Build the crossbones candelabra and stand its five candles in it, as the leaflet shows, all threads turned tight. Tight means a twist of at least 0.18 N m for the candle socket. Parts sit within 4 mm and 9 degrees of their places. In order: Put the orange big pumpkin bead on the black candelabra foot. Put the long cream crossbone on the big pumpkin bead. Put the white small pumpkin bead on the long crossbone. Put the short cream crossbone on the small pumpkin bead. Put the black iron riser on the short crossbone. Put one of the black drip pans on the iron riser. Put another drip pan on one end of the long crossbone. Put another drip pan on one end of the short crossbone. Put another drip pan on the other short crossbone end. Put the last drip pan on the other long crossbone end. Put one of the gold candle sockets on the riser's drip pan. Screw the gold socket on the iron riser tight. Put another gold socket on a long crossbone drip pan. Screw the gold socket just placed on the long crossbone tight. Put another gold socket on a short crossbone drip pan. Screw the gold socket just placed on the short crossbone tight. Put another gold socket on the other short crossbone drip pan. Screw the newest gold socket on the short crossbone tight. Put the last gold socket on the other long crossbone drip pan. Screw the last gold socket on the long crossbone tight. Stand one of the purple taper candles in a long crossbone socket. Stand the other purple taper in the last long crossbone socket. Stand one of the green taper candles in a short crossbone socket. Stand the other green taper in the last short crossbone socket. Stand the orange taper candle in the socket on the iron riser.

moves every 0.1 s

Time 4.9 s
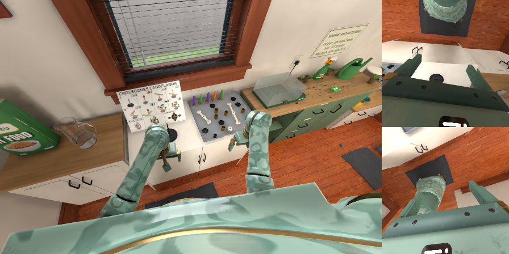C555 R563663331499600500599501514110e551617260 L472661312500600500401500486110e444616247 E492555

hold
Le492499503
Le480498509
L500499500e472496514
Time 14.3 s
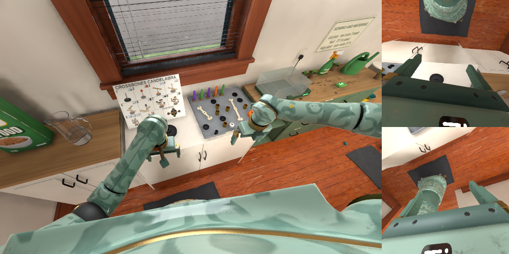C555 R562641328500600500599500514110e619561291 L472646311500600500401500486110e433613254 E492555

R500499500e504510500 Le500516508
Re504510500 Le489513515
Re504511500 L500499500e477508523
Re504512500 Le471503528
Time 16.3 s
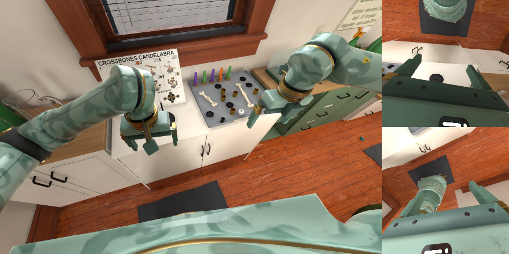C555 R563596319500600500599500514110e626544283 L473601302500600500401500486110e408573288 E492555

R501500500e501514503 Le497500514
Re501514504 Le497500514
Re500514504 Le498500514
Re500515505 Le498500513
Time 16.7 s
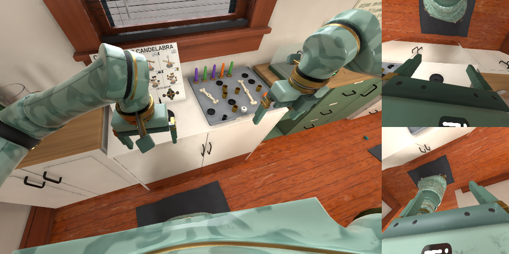C555 R564587316500600500599500514110e627541281 L474591299500600500401500486110e407564291 E492555

Re500515505 L500501499e499500512
Re499513505 Le499500511
Re499510505 Le499500509
Re499509504 Le500500507
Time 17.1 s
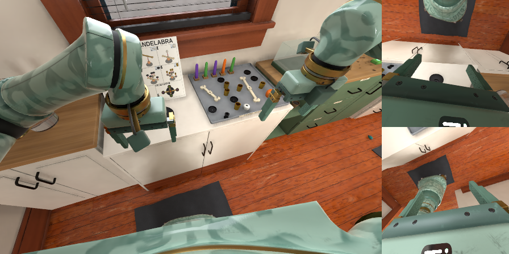C555 R564579313500600500599500514110e627538280 L474584296500600500401500486110e407556293 E492555

R500501499e499508504 Le500501506
Re499508503 Le500501506
Re499507503 Le500500505
Re499506503 Le500500504
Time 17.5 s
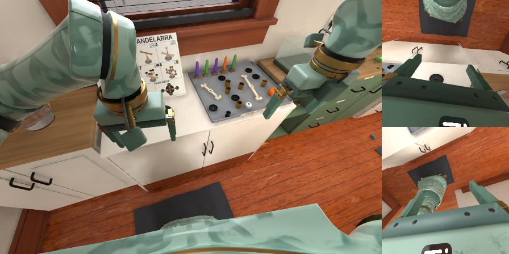C555 R565575311500600500599501514110e627537280 L474579294500600500401500486110e407551293 E492555

hold
R500501500e499504502 L499501499e500501503
Re499503502
hold
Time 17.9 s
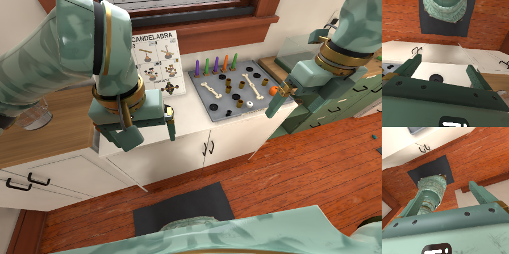C555 R565572310500600500599500514110e627537279 L474577293500600500401500486110e407549293 E492555

hold
hold
L500500500
hold
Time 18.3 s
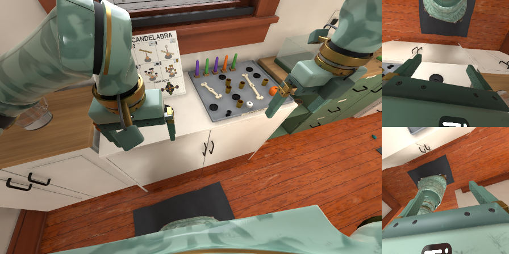C555 R565573310499600500599501514110e627537279 L474577293500600500401500486110e407549294 E492555

hold
hold
B502498504
B505493511
B509486520
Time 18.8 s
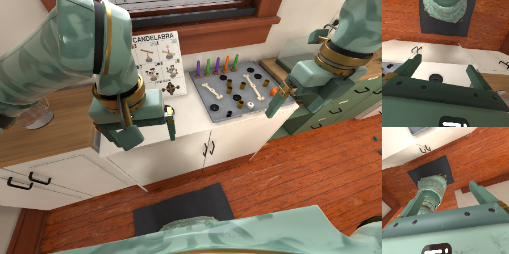C554 R565573310500600500599500514110e628537280 L474577293500600500401500486110e408549294 E492555

B514480529
B518475536
B521471543
B524468548
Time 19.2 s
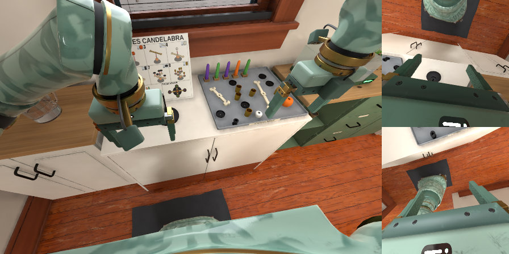C555 R565573310500600500599501514110e628537280 L474577293500600500401500486110e407549294 E492555

B526466552
B526465554
B527464554
B526465553
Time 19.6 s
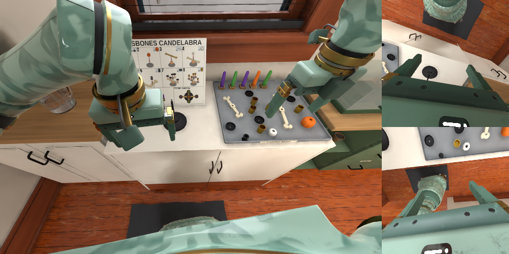C555 R565573310499600500599501514110e628537284 L474577293500600500401500486110e407549293 E492555

B525467550
B523469546
B520473541
R500499499 B516478534
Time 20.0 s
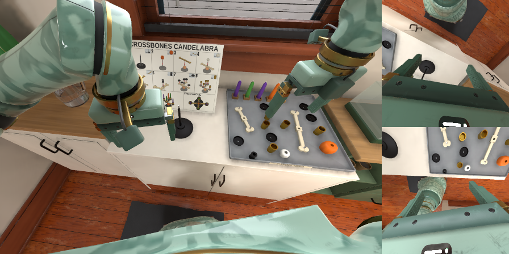C555 R565573310499600500599501514110e627537279 L474577293500600500401500486110e407549293 E492555

B512483525
B508489516
B503495507
hold
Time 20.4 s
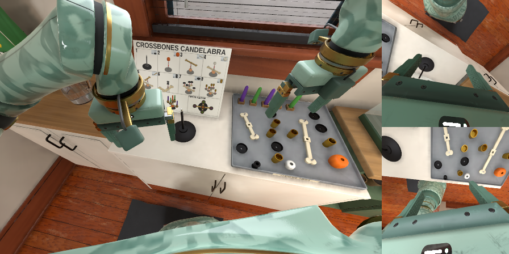C555 R565573310499600499599501514110e627537279 L474577293500600500401500486110e407549293 E492555

hold
hold
hold
hold
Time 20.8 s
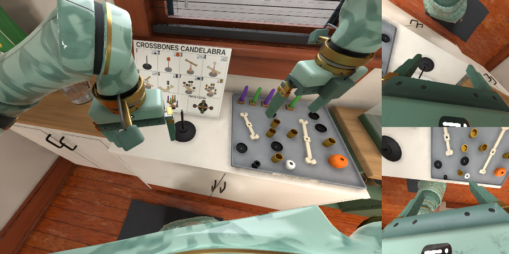C555 R565573310499600500599501514110e628537279 L474577293500600500401500486110e407549294 E492555

hold
L495500501500498500500
L488500504500496500500
L476500506500493500500e474491487
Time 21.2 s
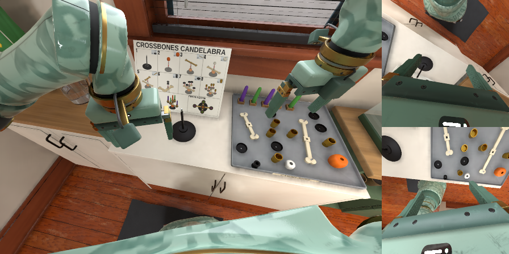C555 R565573310499600500599501514110e627537279 L472577294500600500401500483110e405549292 E492555

L466499508500490500500e463486479
L458499506500487500500e457483471
L453500502500485500500e456481464
L451500496500485500500e456480457
